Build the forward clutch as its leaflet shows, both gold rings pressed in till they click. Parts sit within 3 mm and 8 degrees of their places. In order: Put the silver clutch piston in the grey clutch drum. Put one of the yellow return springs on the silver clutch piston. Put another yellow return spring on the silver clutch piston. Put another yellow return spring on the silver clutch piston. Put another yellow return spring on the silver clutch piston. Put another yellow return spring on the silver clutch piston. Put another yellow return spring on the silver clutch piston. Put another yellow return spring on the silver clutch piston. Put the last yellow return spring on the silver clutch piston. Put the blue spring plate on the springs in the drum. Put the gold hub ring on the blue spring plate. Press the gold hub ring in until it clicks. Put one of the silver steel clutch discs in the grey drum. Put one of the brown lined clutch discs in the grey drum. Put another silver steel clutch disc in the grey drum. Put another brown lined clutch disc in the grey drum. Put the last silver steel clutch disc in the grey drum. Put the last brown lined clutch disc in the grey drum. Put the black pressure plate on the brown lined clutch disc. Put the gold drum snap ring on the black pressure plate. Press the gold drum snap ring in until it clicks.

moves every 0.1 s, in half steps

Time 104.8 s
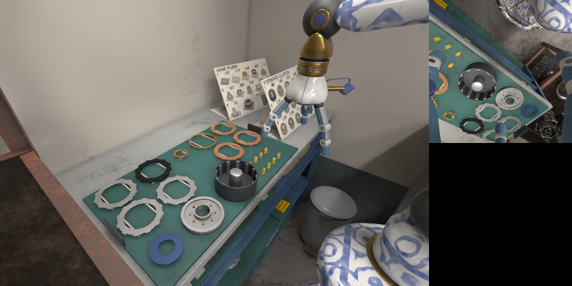C533 R553570368501600500448500415142t500418647i571541647m429541647e619500322

hold
R500494500
R500480500e500482500
R500464500e500464500
R500454500e500456500
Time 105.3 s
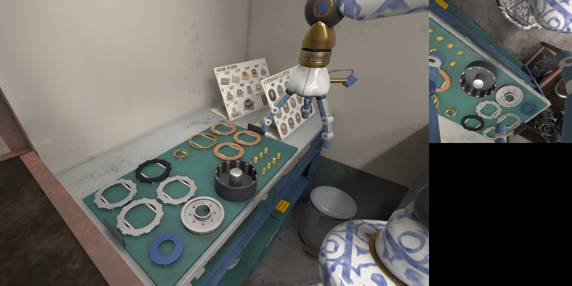C533 R553564368501600500448500415142t500418647i571541647m429541647e619497322

R500450500e500458500
R500454500e500458500
R500462500e500458500
R500476500e498462500
hold
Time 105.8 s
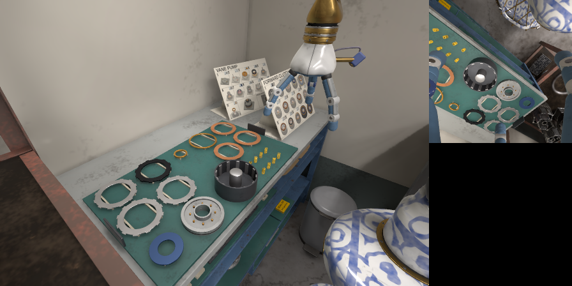C533 R553554368501600500448500415142t500418647i571541647m429541647e619485322

hold
hold
hold
hold
B501500499
B507500496
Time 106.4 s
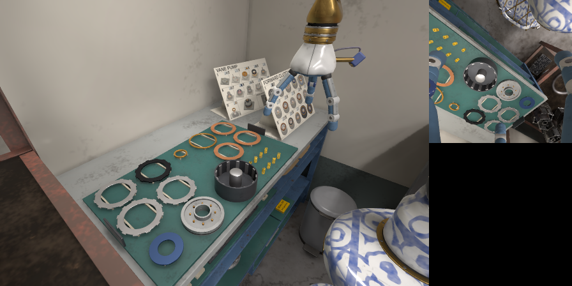C533 R553554368501600500448500415142t500418647i571541647m429541647e619485322

B515499492
B524499487
B531498483
B537498480
B541498478
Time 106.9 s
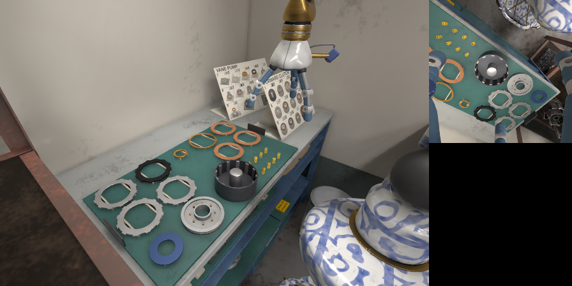C533 R543555381501600500443500418142t500418647i571541647m429541647e608485330

B544497477
B544497477
B542497477
B537498479
B532498482
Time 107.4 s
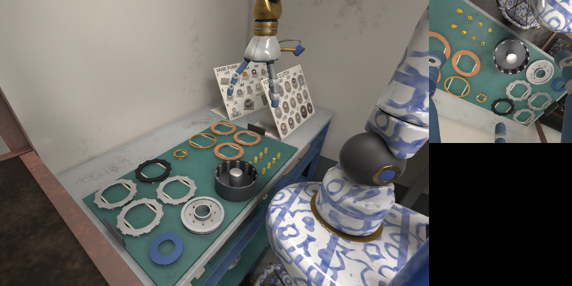C533 R531555401501600500436500423142t500418647i571541647m429541647e592485345

B525499487
B518499491
B508500496
hold
hold
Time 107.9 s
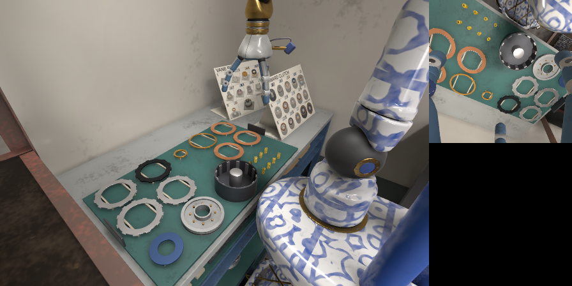C533 R529554406501600500434500425142t500418647i571541647m429541647e586485350

hold
hold
hold
hold
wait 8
R495508493t500501500i499500500m501500500
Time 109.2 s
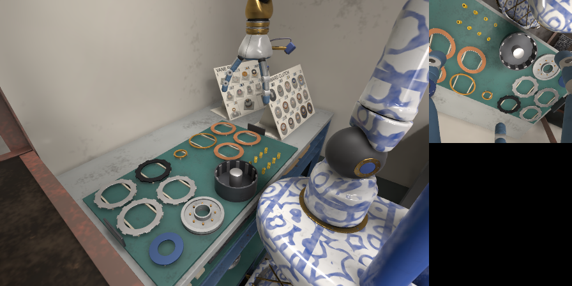C533 R528555406501600500434500425142t500418647i571541647m429541647e586485350

R489518487t500507500i494497500m506497500
R481534474500502500500t500512500i490494500m510494500
R470550463500504500500t500511500i491494500m509494500
R463564454500504500500t500509499i491495499m509495499
R457572447t500506500i491495500m509495500
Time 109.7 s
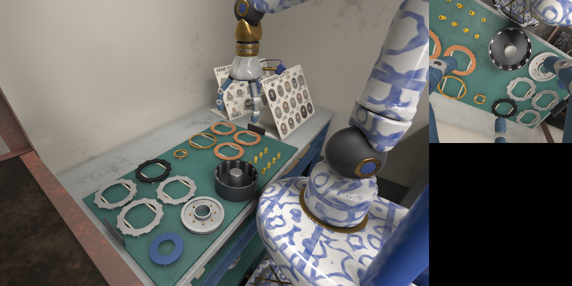C533 R521568397501600500432501426117t500433647i558533647m442533647e584485350

R456574445500504502500t500505500i490495500m510495500
R456574445500504502500t500505500i490494500m510494500
R458574445500504502500t500507500i490494500m510494500
R458574445500504502500t500508500i490494500m510494500
R458574445500504502500t500508500i490494500m510494500
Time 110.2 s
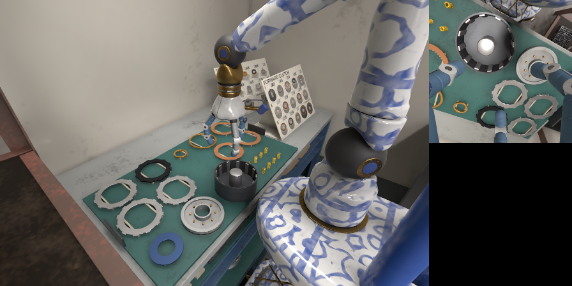C533 R509589382501600501430501429088t500443647i543525647m457525647e572484349

R456576443t500508500i490494500m510494500
R456574445498504502500t500508500i490494500m510494500
R456572445t500508500i495497500m505497500
R456572445500504502500t500510500i495497500m505497500
R456574445500504502500t500512500i496498500m504498500
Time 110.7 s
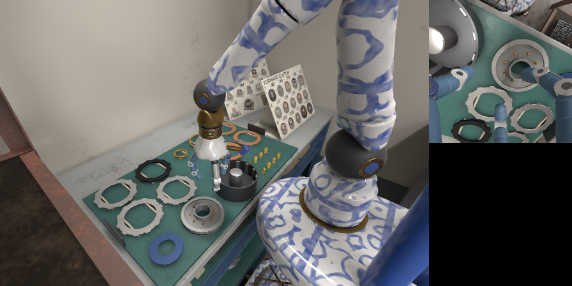C533 R497609366501600500427501431063t500456647i532519647m468519647e551487345

R459568451t500505500i498499500m502499500
R466556458500502502500t500503499i493496498m507496498e438526477
R475540469t500502500i499499500m501499500e458520479
R484524482500502502500t500502500i498499500m502499500
R493510493t500506499i496497499m504497499
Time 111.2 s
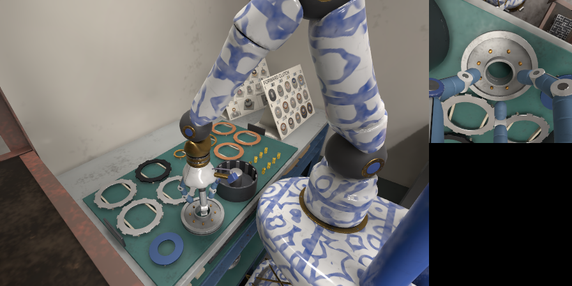C533 R490621358501600501426501433053t500463647i528516646m472516646e536494340

R498502498t500503500i501501500m499501500
hold
hold
R502508502
R506520505
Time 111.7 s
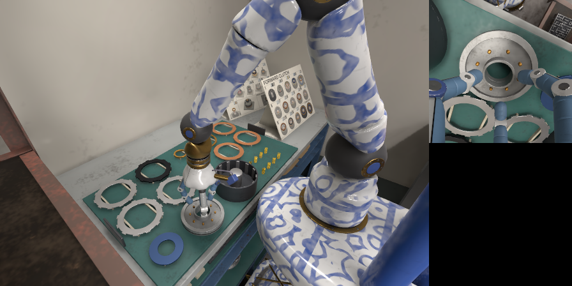C533 R490623358500600500426500433052t500465646i529517646m471517646e535494340

R506530505i501500500m499500500
R504534502
R502530500
R500524500
R500512500
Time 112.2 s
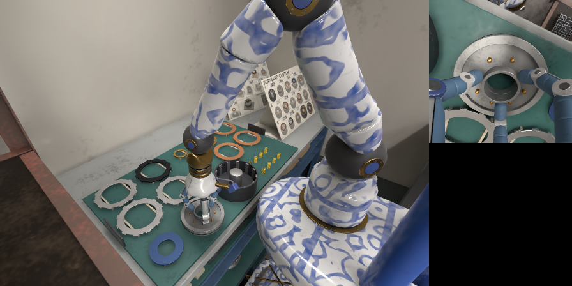C533 R491630359500600501426501433052t500466646i530517646m470517646e529497342

R500504500
R500504500498500502500
Rt500499501
hold
Rt500501501i498499500m502499500
Rt500503501i496498500m504498500
Rt500504501i500500501
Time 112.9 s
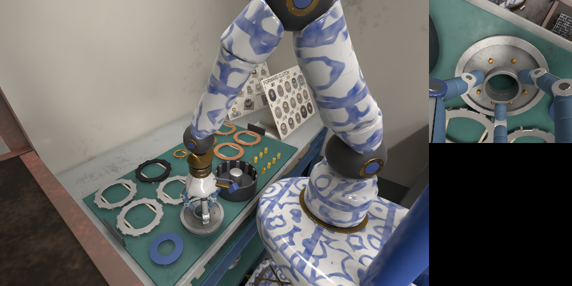C533 R491630359500600501426501433051t500468646i529517647m471517647e529497342

Rm499500500
Rt500505500m499500500
Rt500501500i498498499m502499500
Rt500508497i487492495m513492496
Rt500516494i476486490m523487491
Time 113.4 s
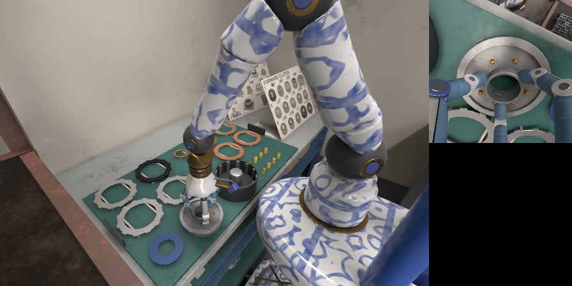C533 R491630358500600500426500433047t500472646i530517647m472516647e529498342

R500502500t500521491i470482485m529483485
R502488500t500519492i471484486m528485486
R502470502
R507444507
R512422515
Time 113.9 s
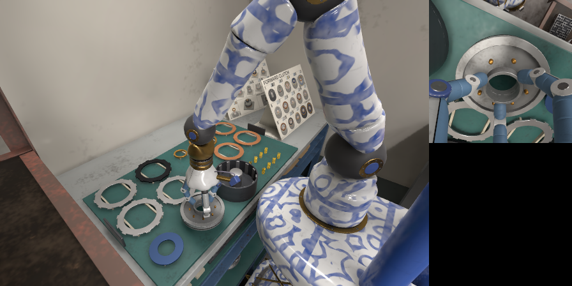C533 R492622360500600500426500433045t500473646i529516646m472515646e535494342

R523422527
R534436540
R543460551
R550478560
R561490571
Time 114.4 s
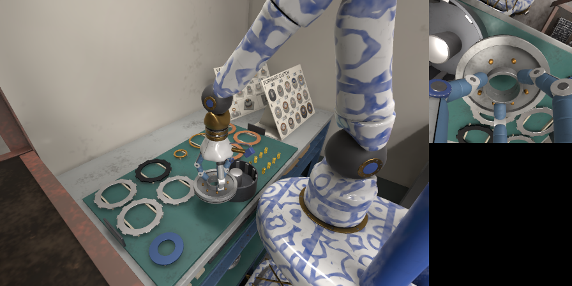C533 R503610372499600499426499433045t500473646i529516646m472515646e551488347

R570496580
R570500580
R562498573502500498500
R547498553
R529498533
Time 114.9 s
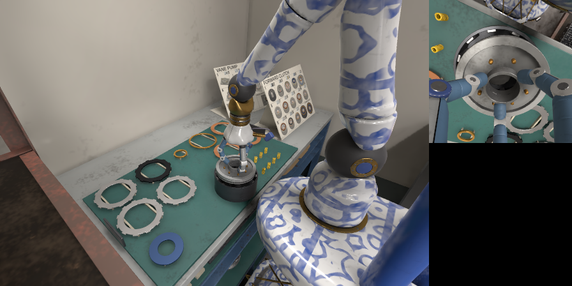C533 R519610390500600499426499433045t500473646i529516646m472515646e557486352

R512498515
hold
hold
hold
R494504499i471486487e484502496
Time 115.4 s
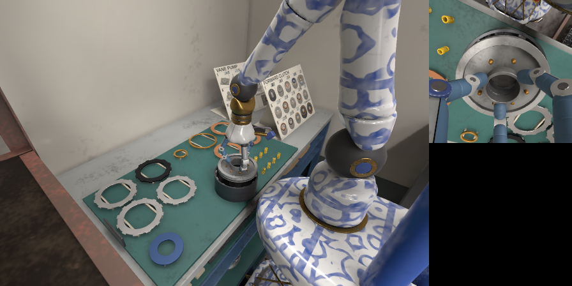C533 R520611391500600500426500433045t500473646i529516646m472515646e557486353

R490512497
R492516497
R500516500
R502516500
R500522500
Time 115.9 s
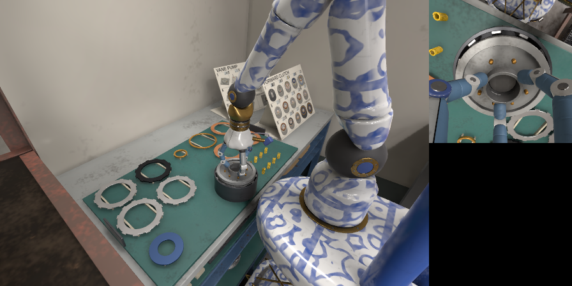C533 R519616391500600500426500433045t500473645i529516646m472515646e551488353

R498528500
R498532500
R498534500
R498532500m528487487
R500526500
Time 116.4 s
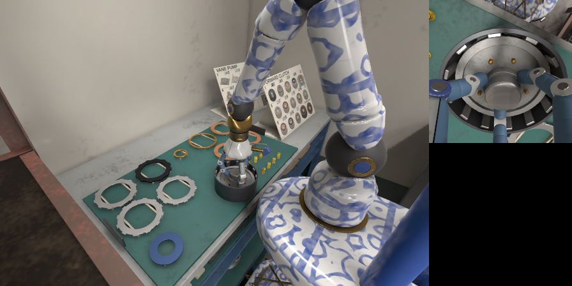C533 R519625391500600500426500433045t500473645i529516646m473515646e542492357

R500518500
R500508500
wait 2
R498500500t500510497i484493495m515492495
Rt500501500i499500500m501500500
Rt500499500i501500500m499500500
Rt500499500i501501500m499501500
Rt500499500i501501500m499501500
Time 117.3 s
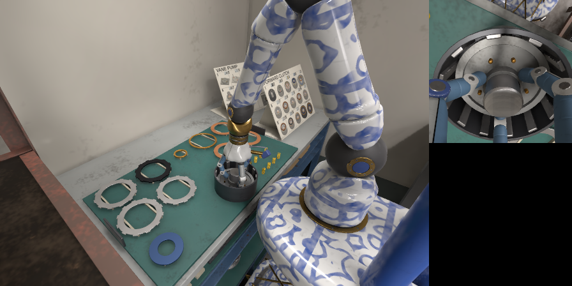C533 R519627391500600500426500433050t500470646i532517647m471516647e540493359

Rt500498500i501501500m498502500
Rt500490500i505504500m494504500
Rt500488500m495503500
Rt500486501i505504500
R502502500i504505500
R500496498t500499501i505505500
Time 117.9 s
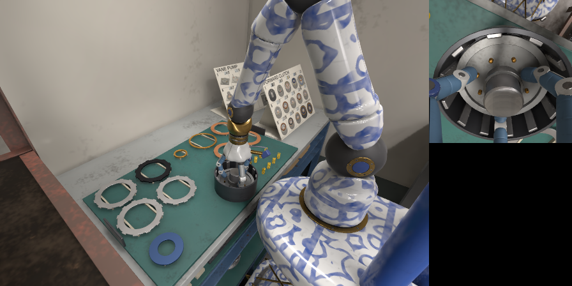C533 R519627391500600500426500433065t500457646i534519646m466520647e540493359

R500484498t500503500
R500466500i504504500
R500448500t500502500i499499500
R500446500i497498500
R500460500
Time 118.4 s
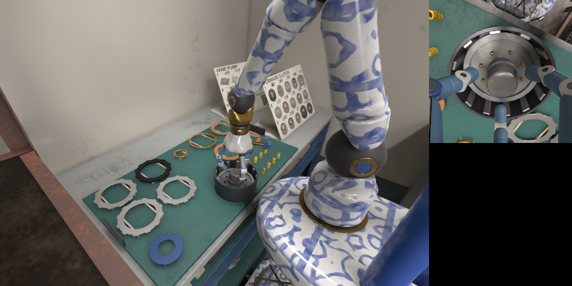C533 R519617391500600500426500433066t500460647i537522646m466520647e549489354

R500478502i498498500
R500490500
R500498500i499499500
hold
hold
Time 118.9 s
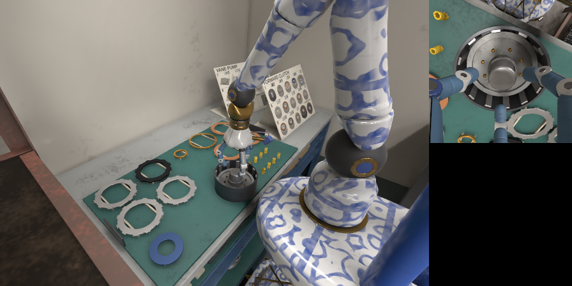C533 R519614391500600500426500433064t500460647i535520646m466520647e552488353

R507500509500498500500t500506500i496498500m505497500
R514500522500496500500t500511500i491495500m510494500
R526500541500494500500t500512500i490494500m511494500
R538500558500492500500t500512500i490494500m511494500
R547506571502490500500t500512500i490494500m511494500e487510527
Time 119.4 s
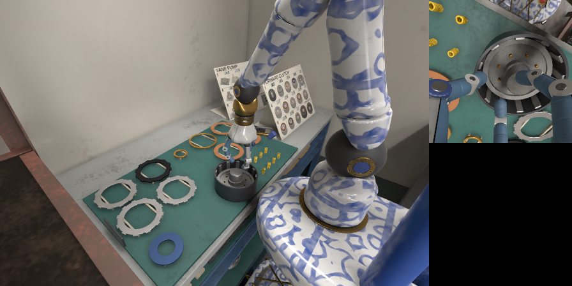C533 R524614399500600499429499430040t500473647i525514647m476514647e551488357

R548514576502488500500t500512500i490494500m510494500
R543524569500488498500t500506500i491495500m505497500
R540532559500488498500t500504500i495498500m504497500
R526528539502492500500t500502499i498499499m503498499
R514518522502496500500t500506498i495497497m507496497
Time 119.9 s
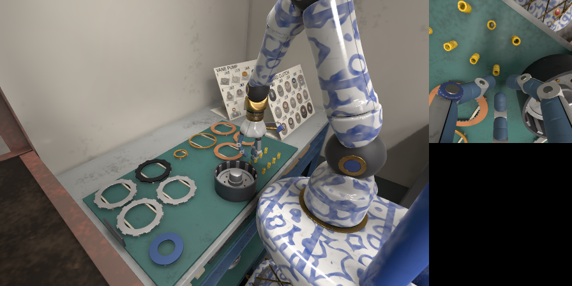C533 R535621416500600499437499423017t500484647i515509647m486508647e546493368

R507508511t500501500i499499500m501500500
Rt500499501
R500500498
hold
hold
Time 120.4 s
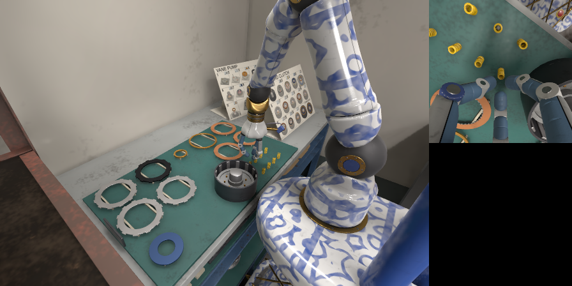C533 R536622417500600500437500422015t500485647i514508647m487508647e545494370

hold
R498506500
R498516500
R498530500
R498540500
R498534500
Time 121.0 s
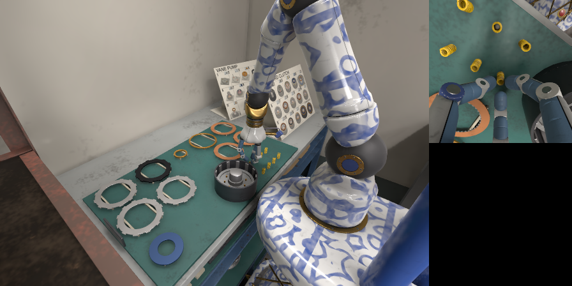C533 R535628417500600500437500422015t500485647i514508647m487508647e542496374

R500522500
hold
R500502498
hold
hold
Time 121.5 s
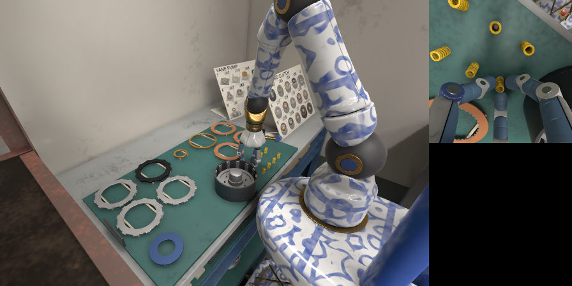C533 R535631416500600500437500422015t500485647i514508647m487508647e541498376

Rt500503500i498499500m503498500
Rt500506500i496498500m505497500
Ri496498500
Rt500506500i496498500m505497500
Rt500503498i497498498m504497497
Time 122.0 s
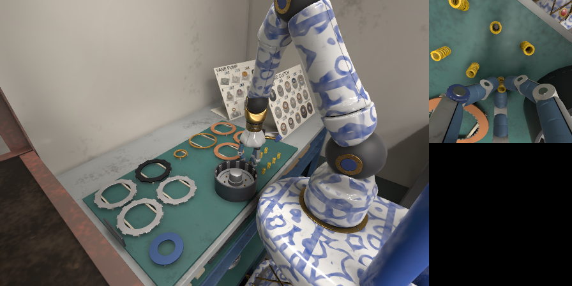C533 R535631417500600500437500422008t500489648i512507647m490506648e541498376

Rt500505496i494496496m507496495
R500498500
R500486500i494497497m506497497
R498470500t500504498
R495450491
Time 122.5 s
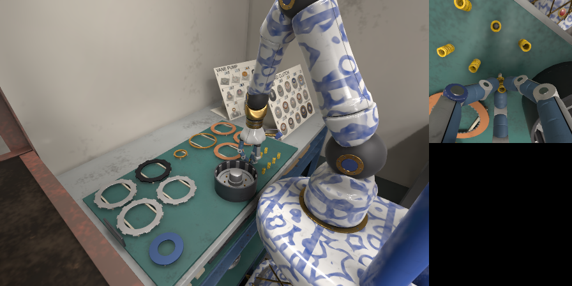C533 R535626416500600500437500422007t500489646i511507646m490506647e543496374

R490436481502500498500
R482436464504500496500
R473446451507498495500
R466462442507498493500e525480438
R464478438507500493500
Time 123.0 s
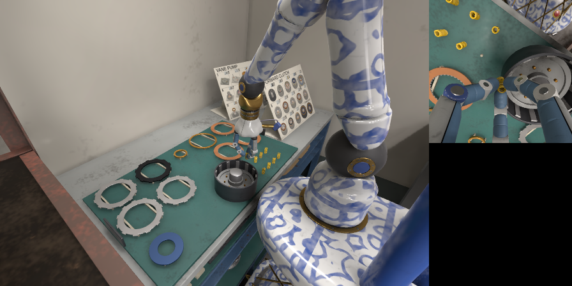C533 R528612404504600506438507422007t500489646i511507646m490506647e552488356

R469496448505500494500
R478510461502500496500
R486528476502500498500
R495540489
R500540498
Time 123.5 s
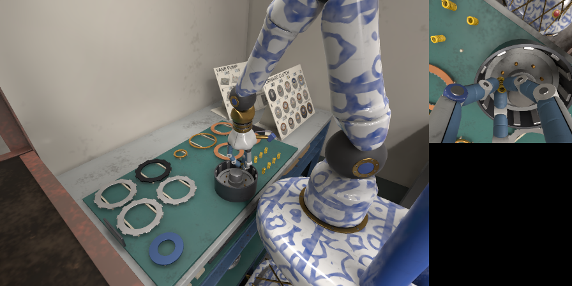C533 R524618397507599509438511422007t500489646i511507646m490506647e547489353

R500532500
R500518500
hold
hold
hold
R498506500
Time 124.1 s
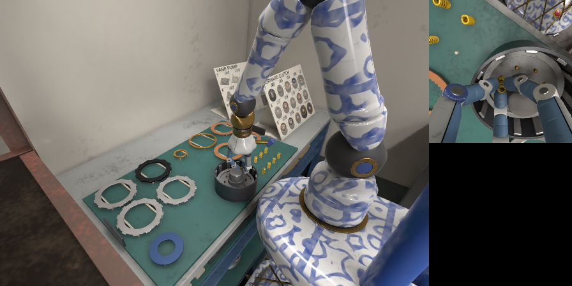C533 R524622397507599509438511422007t500489646i511507646m490506647e543491355

R498512498
R498512500
R500510500
R500506500
hold
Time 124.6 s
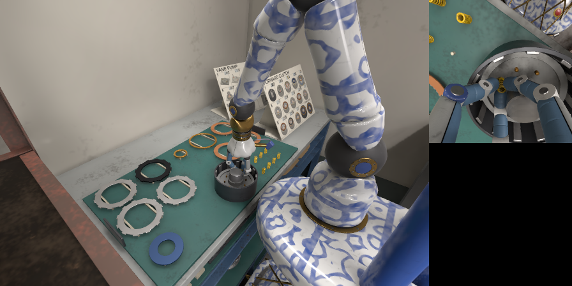C533 R524625397507599508438511422007t500489646i511507646m490506647e541492356

hold
Rt500503499i496497497m505498497
Rt500501500i499499499m502499499
Rt500499500i501500500m499500500
Ri501501500m499501500
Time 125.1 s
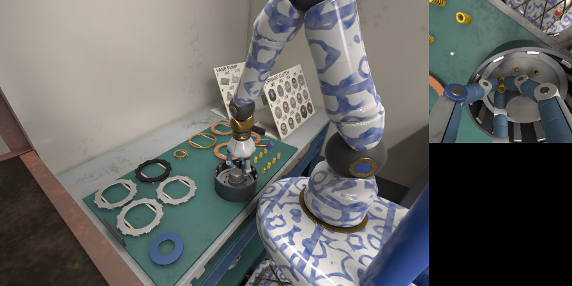C533 R524625397506599509438511422010t500488647i512507646m489506647e541492356

Rt500498499i501501500m498501500
Rt500498500i502502500m498501500
Rt500498500
Ri501500500m498501500
R500498500t500499500i499500500
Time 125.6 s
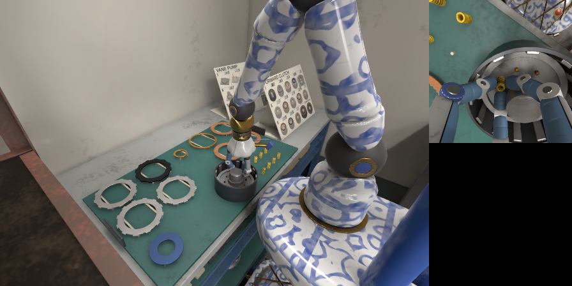C533 R524624397506599509438511422015t500486646i514508646m487507647e541492356

R500488500t500499500i499499500
R500474500
R504460500
R510454503500502500500
R521464510498514502500
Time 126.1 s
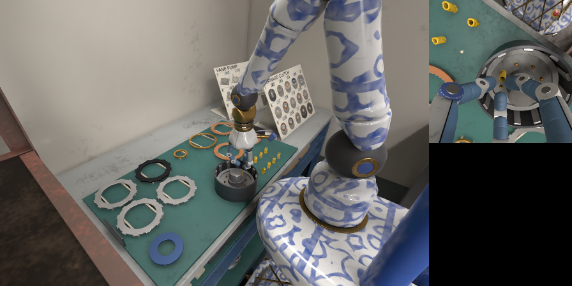C533 R525616398506599508437510423015t500485646i513508646m486508647e549489353

R531482515498526504500
R534494518498534504500
R538500518498536504500
R538506518498536504500e495502508
R538510516498538504500e489504509
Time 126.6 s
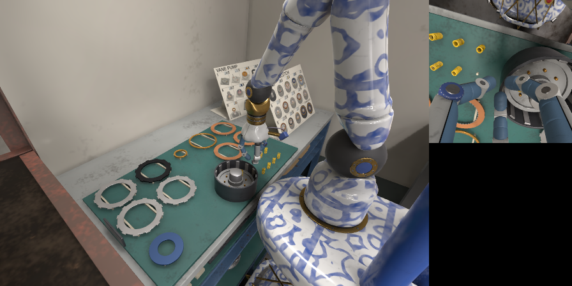C533 R535615402504600504415505447015t500485646i513507646m486508647e553487355

R536514516498536504500e490506515
R536518518498536504500e490506521
R534520518498536504500
R533520514498536504500
R529518511498532502500
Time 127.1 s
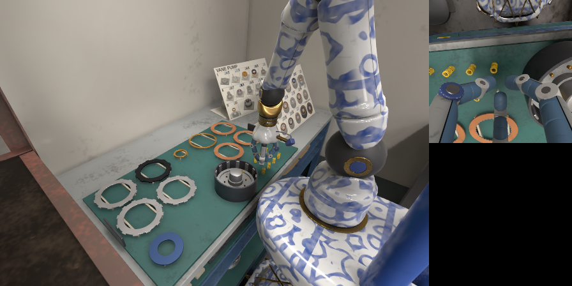C533 R544620406501600501402501479015t500485646i513507646m486508647e550489361

R523514511498524502500
R511508507500514502500
R504502502
hold
hold
R500508500
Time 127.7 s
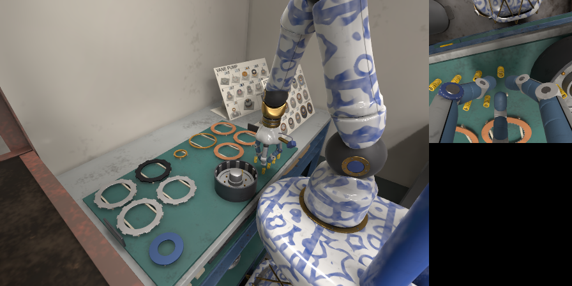C533 R546622407500600500401500488015t500485646i513507646m486508647e549490363

R500518498
R500530500
R500538500
R500532500
R500520500500500500500
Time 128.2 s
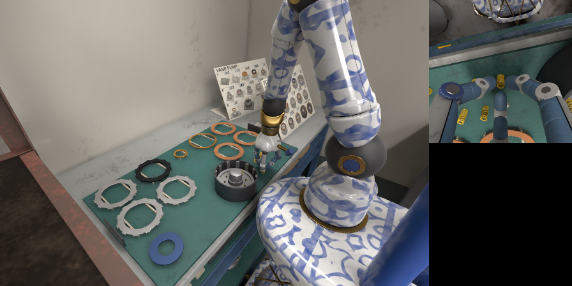C533 R546629407500600500401500488015t500485646i513507646m486508647e545494371

R500510498
hold
hold
hold
Rt500505500i496498500m505497500
hold
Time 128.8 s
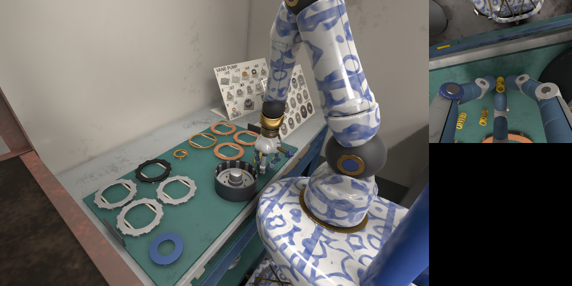C533 R546631407500600500401500488013t500486647i513507647m487507647e545495372

Rt500505500i496498500m505497500
Rt500501499i498499499m502499498
Rt500504498i494497497m506496496
Rt500504497i494496496m507496496
R500492500t500504498i494497497m506497497
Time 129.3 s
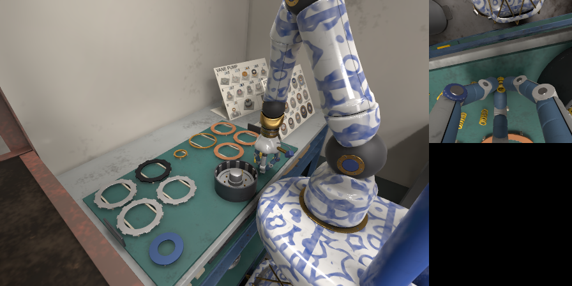C533 R546631407500600500401500488008t500488646i511506647m490506647e545495372

R500478500i495497497
R494458497
R485440490500500498500
R472436479500500496500
R459442465501500492500
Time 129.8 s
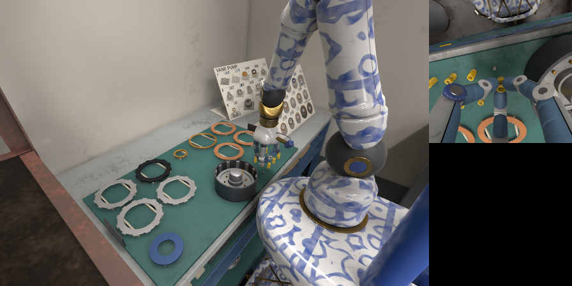C533 R543619404501600500401501488008t500488646i511506646m490506647e551489359

R448454456501500490500
R439470449499500490500e507494458
R441486451499502490500
R452502461
R469518474500500496500
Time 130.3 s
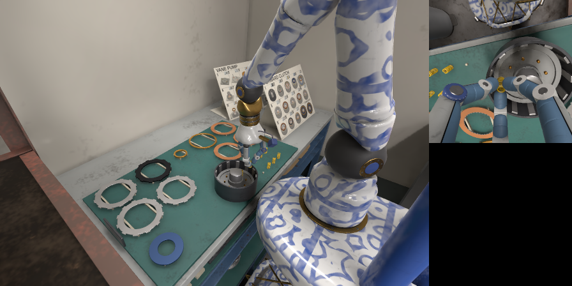C533 R529612393510600501401510489008t500488646i511506646m490506647e552487349

R485534488
R494542495
R500540500
R502526500
hold
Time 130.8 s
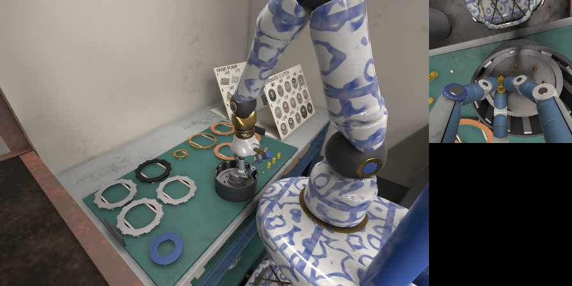C533 R527622391511599502401511488008t500488646i511506646m490506647e541492350

hold
R500500500
hold
R500502500
R500508502
